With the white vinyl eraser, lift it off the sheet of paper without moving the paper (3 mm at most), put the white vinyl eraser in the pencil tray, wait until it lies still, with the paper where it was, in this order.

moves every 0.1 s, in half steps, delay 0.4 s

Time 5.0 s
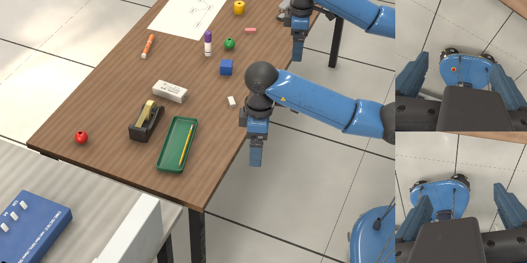C546 R566781612500600500515500599094e639746590 L528777507500600500515500599094e603736487

hold
B501500500
B504500500
L500500500 B508500500
B511500500
B514500500
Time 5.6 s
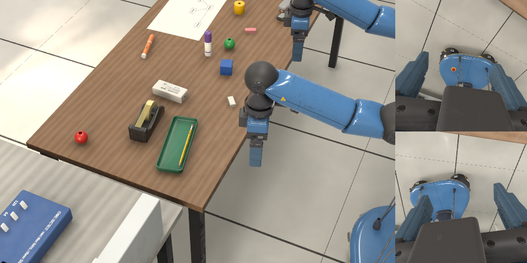C546 R566781612500600500515500599094e639746590 L528777507500600500515500599094e603736487

R498500500 B518500500
B522500500
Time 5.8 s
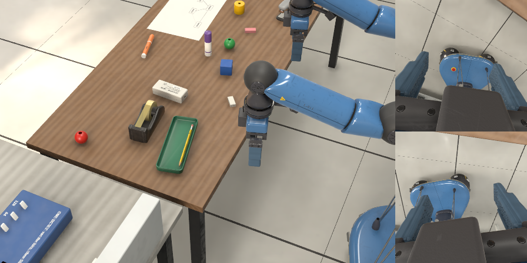C546 R566781612500600500515500599094e638746590 L527776507500600500515500599094e603736487

B524500500
B526500500
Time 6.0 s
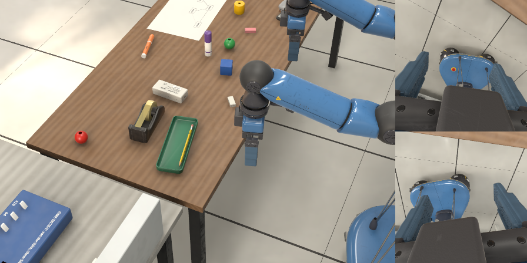C546 R564781613500600500515500599094e636746590 L525776507500600500515500599094e600736487

B529500501
B531500501
